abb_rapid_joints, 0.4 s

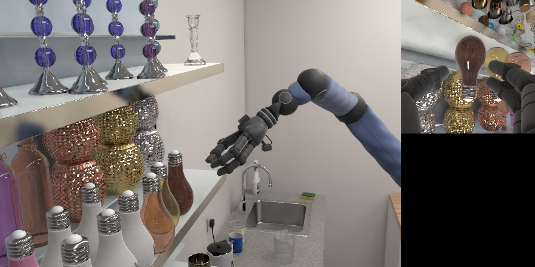R joints 138 11 -90 81 -66 7 52, 821 229 138, 69 42 -60, -52 85 0, 61, tips 0 -42 176, 15 41 178, -15 41 178. Torso joints 812. Camera 514 1316 480, 30 -93 -22, -95 -30 -4
MoveAbsJ [138.4,10.6,-90.3,81.1,-66.1,7.3,51.9], vmax, fine, tool0;
g_MoveTo 60.8;
Set_thumb [0.0,-42.0,176.5];
Set_index [15.2,41.3,177.9];
Set_middle [-15.2,41.3,177.9];
Set_torso [811.9];

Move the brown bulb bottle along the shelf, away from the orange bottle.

MoveAbsJ [136.6,5.2,-91.8,71.6,-64.6,7.9,47.6], vmax, fine, tool0;
g_MoveTo 47.3;
Set_thumb [0.0,-40.1,176.2];
Set_index [15.2,38.9,178.7];
Set_middle [-15.2,38.9,178.7];
